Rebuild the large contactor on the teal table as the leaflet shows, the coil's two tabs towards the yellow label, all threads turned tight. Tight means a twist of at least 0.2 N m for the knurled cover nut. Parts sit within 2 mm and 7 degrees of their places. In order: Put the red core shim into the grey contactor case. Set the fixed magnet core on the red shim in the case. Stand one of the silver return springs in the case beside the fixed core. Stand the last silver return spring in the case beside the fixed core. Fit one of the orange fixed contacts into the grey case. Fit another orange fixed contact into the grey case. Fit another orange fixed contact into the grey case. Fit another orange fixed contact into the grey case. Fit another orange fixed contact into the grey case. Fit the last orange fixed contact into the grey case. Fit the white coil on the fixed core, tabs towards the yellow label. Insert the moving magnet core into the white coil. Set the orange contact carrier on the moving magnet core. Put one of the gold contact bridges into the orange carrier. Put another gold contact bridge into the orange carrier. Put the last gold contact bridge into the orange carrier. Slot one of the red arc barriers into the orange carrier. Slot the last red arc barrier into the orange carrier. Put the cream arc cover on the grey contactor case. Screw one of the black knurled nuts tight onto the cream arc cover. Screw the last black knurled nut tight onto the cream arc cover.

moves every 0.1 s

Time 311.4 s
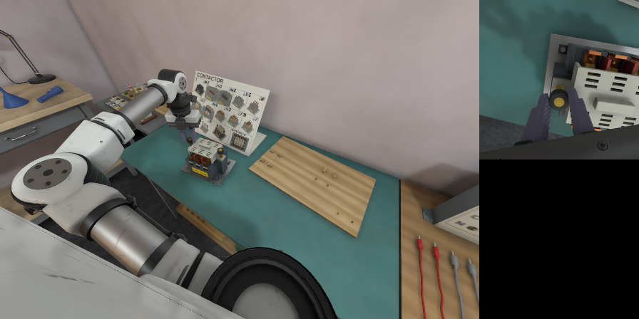C547 R450606374501600500600499495024e428558287 E520547

R501499500500554500500
R501499500500554500500
R501499500500554500500e499510503
R501499500500554500500
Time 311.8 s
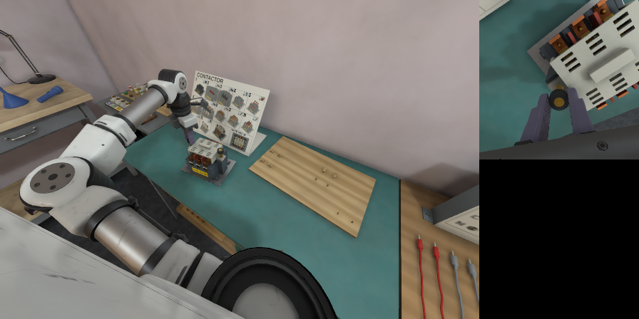C547 R450607374501600500559500419024e427561287 E520547

R501499500500554500500
R501499500500553500500
R501499500500553500500
R501499500500551500500
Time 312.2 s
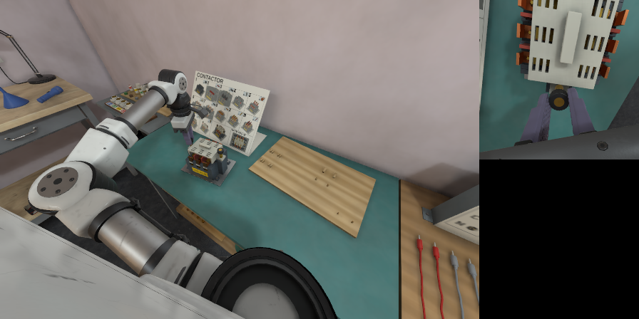C547 R450607374501600500495500400024e427564288 E520547

R501499500500546500500
R501499500500540500500
R501499500500537500500
R500499501500534500500
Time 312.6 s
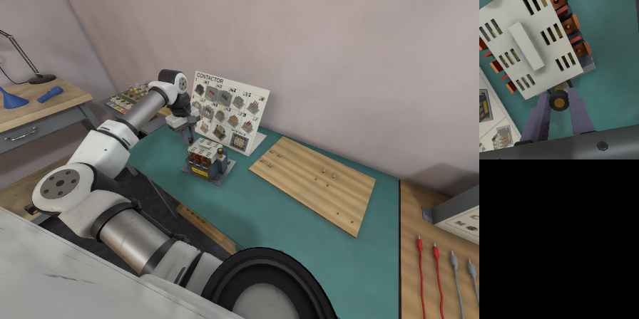C547 R450607374501600500431501427024e427565288 E520547

R500499501500531500500
R501499501500525500500
R501499501500519500500
R501500501500512500500
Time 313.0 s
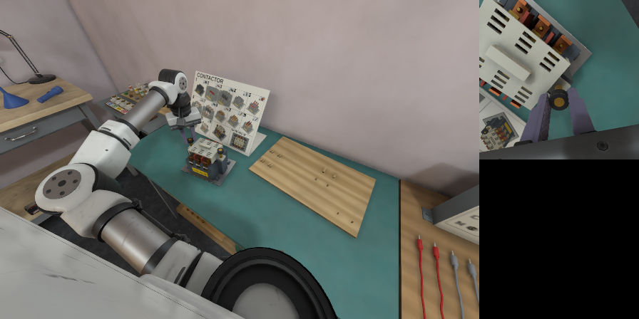C547 R450606374501600500410500457024e427566288 E520547

hold
hold
R501500500500502499500
R501500500500510499500
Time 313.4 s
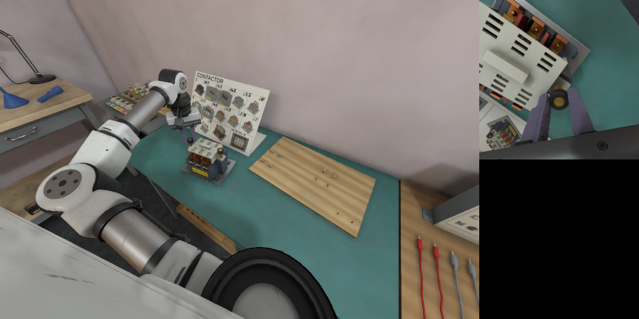C547 R450606374501600500408500462024e427566288 E520547

R501500500500517500500
R501500501501513500500
hold
hold
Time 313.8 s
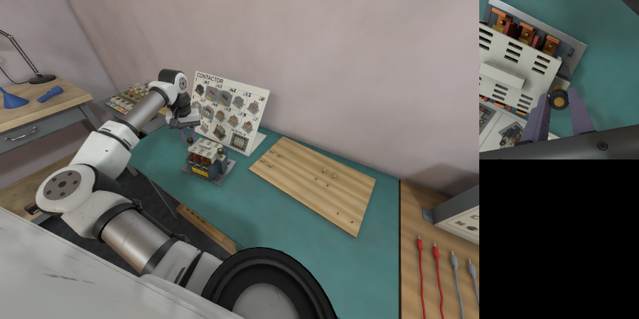C547 R450606374501600500403501477024e427566288 E520547

R501500500500500499512
hold
hold
R501500500500500500500
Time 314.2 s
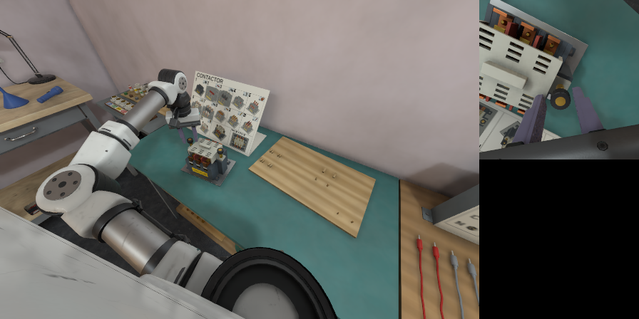C547 R450606374501600500403501477036e427566288 E520547

R500499500
R500495500
R500490500
R500482500e503483500
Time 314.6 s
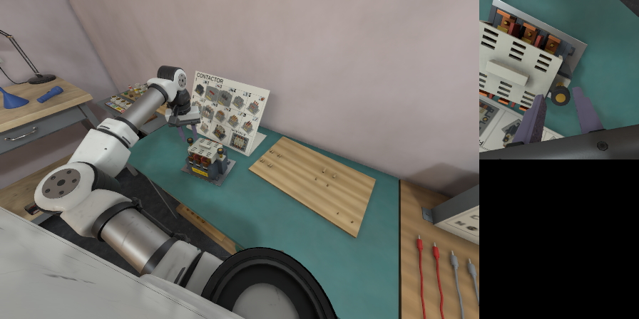C547 R450603374501600500403501477036e427565288 E520547

R499474500e505475500
R499466500
R500464500
R500467501
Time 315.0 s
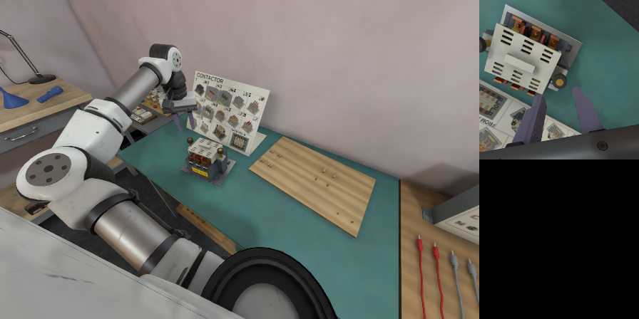C547 R450589374501600500403501477036e429556289 E520547

R499472501
R499480500
R500486500
hold
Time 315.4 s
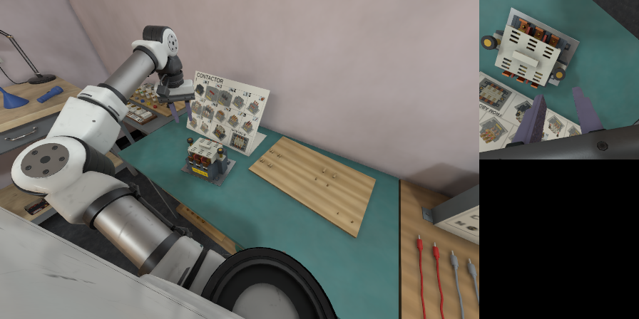C547 R450581374501600500403501477036e432551290 E520547

R500498500
hold
hold
hold
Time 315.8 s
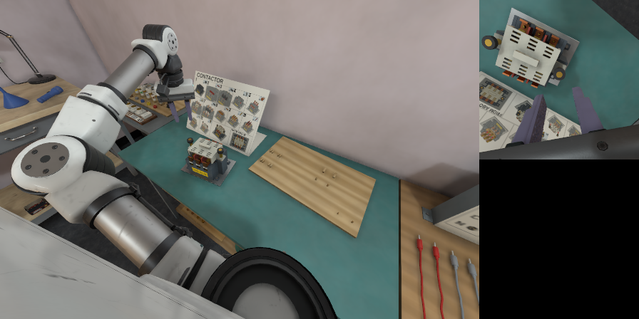C547 R450581374501600500403501477036e432551290 E520547

hold
hold
hold
